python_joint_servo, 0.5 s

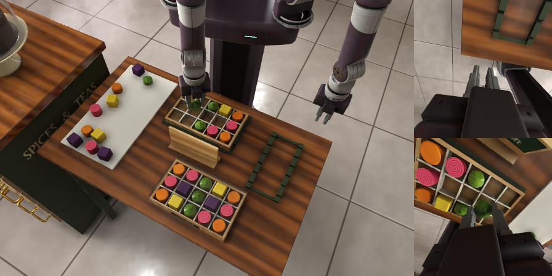R joints -25 42 16 124 8 -2 -9, 319 -71 97, 0 -1 -100, 43 -90 0, 37. L joints 36 14 55 101 1 10 -51, 291 354 112, 1 0 -100, -26 -97 0, 16. Torso joints 776. Base. Camera 952 122 939, -51 -12 -85, -24 97 0
right.servo_j([-0.428, 0.732, 0.274, 2.172, 0.136, -0.034, -0.150])
right.gripper.move(0.037)
left.servo_j([0.622, 0.245, 0.962, 1.757, 0.011, 0.170, -0.893])
left.gripper.move(0.016)
torso.move(0.776)
base.move(0.000, 0.000, 0.000)

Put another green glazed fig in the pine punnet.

right.servo_j([-0.552, 0.748, 0.432, 1.973, 0.045, -0.012, 0.113])
right.gripper.move(0.034)
left.servo_j([0.622, 0.244, 0.962, 1.757, 0.015, 0.170, -0.897])
